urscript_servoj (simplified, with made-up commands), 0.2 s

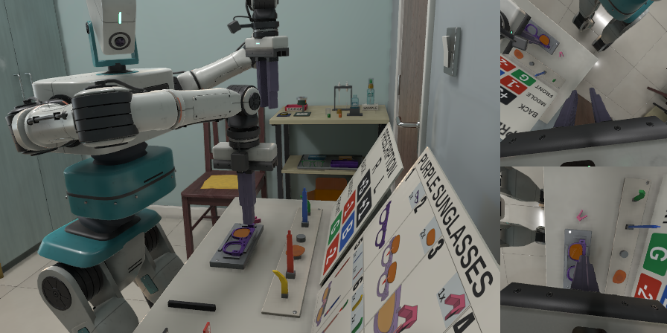R joints 100 24 -97 101 -81 86 -20, 428 -63 60, 0 0 -100, 100 10 0, 0. L joints 115 41 -76 101 -64 115 -57, 387 191 272, 0 0 -100, -82 57 0, 29. Torso joints 312. Base. Camera 784 -831 438, -39 87 -29, 92 39 -6
right: servoj([1.7535, 0.4203, -1.6903, 1.7599, -1.4106, 1.4929, -0.3449])
right: rq_move(255)
left: servoj([2.0032, 0.7224, -1.3179, 1.7602, -1.1118, 2.0125, -0.9904])
left: rq_move(197)
set_torso([0.312])
set_base([0.000, 0.000, 0.0000])

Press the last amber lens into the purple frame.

right: servoj([1.7514, 0.3970, -1.6834, 1.5669, -1.4005, 1.5263, -0.4417])
right: rq_move(175)
left: servoj([2.0019, 0.7243, -1.3182, 1.7636, -1.1127, 2.0106, -0.9894])
set_base([0.000, 0.000, 0.0002])
